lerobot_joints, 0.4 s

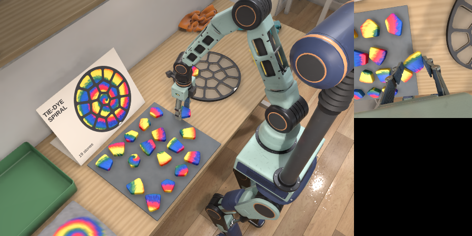R joints 8 29 14 122 -14 30 9, 432 33 80, 0 0 -100, 14 -99 0, 62. Torso joints 375. Base. Camera -95 760 1224, 36 -47 -80, -79 -61 0
{"j1.pos": 7.6, "j2.pos": 29.4, "j3.pos": 14.1, "j4.pos": 122.2, "j5.pos": -13.8, "j6.pos": 29.8, "j7.pos": 9.0, "grip.pos": 45, "t1.pos": 375.0, "forward.pos": 0.0, "left.pos": 0.0, "turn_left.pos": 0.0}

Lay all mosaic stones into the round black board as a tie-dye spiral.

{"j1.pos": 26.7, "j2.pos": 33.2, "j3.pos": 22.9, "j4.pos": 117.5, "j5.pos": -22.1, "j6.pos": 33.6, "j7.pos": -27.4, "grip.pos": 43, "t1.pos": 375.2, "forward.pos": -0.2, "left.pos": 0.0, "turn_left.pos": 0.0}
